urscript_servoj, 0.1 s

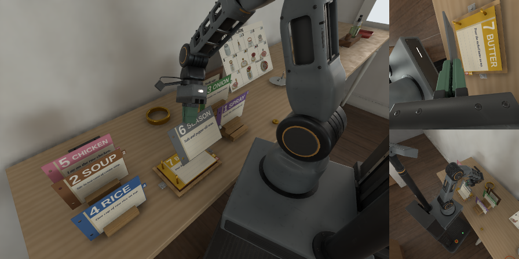R joints 17 16 123 31 68 -96, 375 -2 1048, -21 56 -80, 82 -36 -46, 2. Torso joints 575. Base. Camera 134 418 1445, 35 -65 -67, -89 -46 -1
servoj([0.2954, 0.2819, 2.1448, 0.5381, 1.1910, -1.6707])
rq_move(249)
set_torso([0.575])
set_base([0.000, 0.000, 0.0000])

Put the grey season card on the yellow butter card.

servoj([0.2261, 0.4947, 1.9592, 0.5591, 1.3573, -1.4866])
rq_move(255)
set_base([0.000, 0.000, 0.0003])
